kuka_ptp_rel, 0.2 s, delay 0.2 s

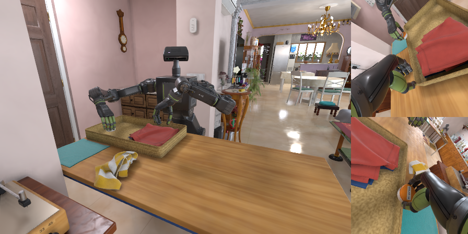R joints 72 45 -59 82 98 -76 -39, 544 -192 923, 1 0 -100, 32 95 0, 46, tips 15 15 124, 21 78 126, 4 76 126, -12 69 121, -28 72 109. L joints 76 45 -54 95 98 -83 -34, 496 157 989, 8 2 -100, -18 98 1, 28, tips 15 -25 124, 21 -69 125, 4 -68 126, -13 -69 122, -27 -71 109. Torso joints 349. Base. Camera 1241 603 1295, -85 -43 -31, -45 89 -1

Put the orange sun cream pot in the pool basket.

R: GRIP(31.5)
R: SET_thumb({thumb_x 1.7, thumb_y 0.3, thumb_z -0.2})
L: GRIP(28.4)
